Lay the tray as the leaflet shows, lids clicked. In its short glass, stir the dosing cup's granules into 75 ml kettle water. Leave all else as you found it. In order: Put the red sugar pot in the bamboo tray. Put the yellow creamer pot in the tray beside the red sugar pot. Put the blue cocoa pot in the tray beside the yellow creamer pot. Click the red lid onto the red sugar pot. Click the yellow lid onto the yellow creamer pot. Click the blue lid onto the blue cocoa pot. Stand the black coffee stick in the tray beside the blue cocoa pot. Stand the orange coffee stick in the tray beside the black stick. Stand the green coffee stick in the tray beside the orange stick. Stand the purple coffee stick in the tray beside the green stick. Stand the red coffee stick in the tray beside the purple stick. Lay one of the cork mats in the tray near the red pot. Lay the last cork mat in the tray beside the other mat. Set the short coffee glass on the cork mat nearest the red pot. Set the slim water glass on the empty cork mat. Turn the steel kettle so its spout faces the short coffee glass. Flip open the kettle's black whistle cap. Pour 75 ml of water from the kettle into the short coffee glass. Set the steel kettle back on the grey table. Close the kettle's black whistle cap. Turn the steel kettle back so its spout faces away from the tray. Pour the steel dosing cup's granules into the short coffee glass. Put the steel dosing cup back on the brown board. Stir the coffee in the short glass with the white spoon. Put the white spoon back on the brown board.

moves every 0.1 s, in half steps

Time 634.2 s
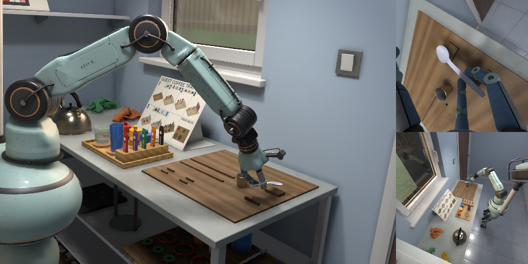C516 R557620547538587533435550443078t500390628i513507648m487507648e467510530

hold
hold
hold
hold
hold
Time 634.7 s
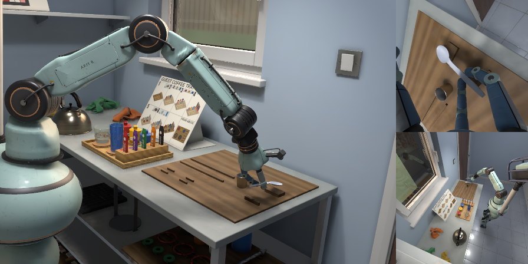C516 R557620547538587533435550443078t500390628i513507648m487507648e467510530

hold
hold
hold
hold
R493474507500498500500
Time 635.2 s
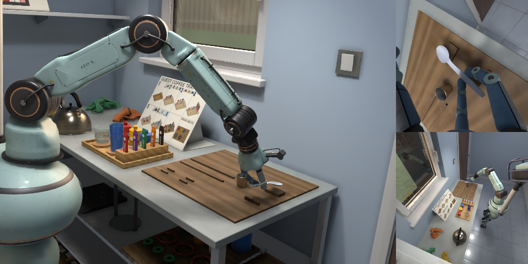C516 R557620547538587533435550443078t500390628i513507648m487507648e467510530

R479450516500496502500
R451452533499490508500
R425466551497486512500
R415472558497482512500
R413470559497478512500
